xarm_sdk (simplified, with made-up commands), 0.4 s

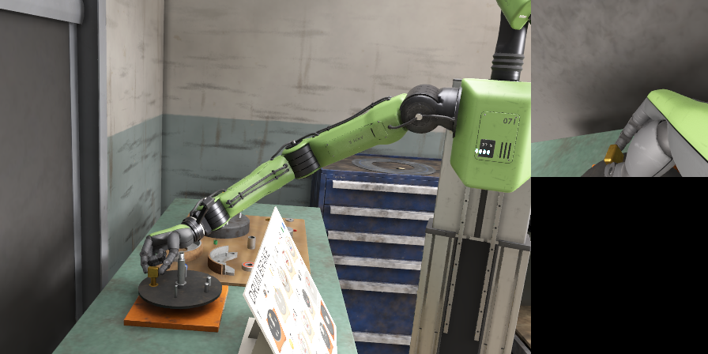R 446 -672 907, 81 30 -50, 35 -94 1, 9, tips 15 30 124, 15 64 125, 7 45 62, -10 43 56. Base. Camera 1341 -50 1380, -90 -37 -22, -39 92 6
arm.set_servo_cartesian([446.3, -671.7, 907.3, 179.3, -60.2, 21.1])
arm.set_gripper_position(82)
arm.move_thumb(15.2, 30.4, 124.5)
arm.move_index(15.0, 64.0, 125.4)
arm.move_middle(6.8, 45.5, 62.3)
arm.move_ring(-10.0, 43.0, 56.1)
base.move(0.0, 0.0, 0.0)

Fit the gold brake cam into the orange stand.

arm.set_servo_cartesian([447.1, -671.0, 907.3, 179.2, -59.8, 21.5])
arm.set_gripper_position(0)
arm.move_thumb(16.2, 45.7, 119.4)
arm.move_index(17.0, 49.2, 120.6)
arm.move_middle(6.7, 45.5, 62.3)
arm.move_ring(-10.0, 43.1, 56.2)
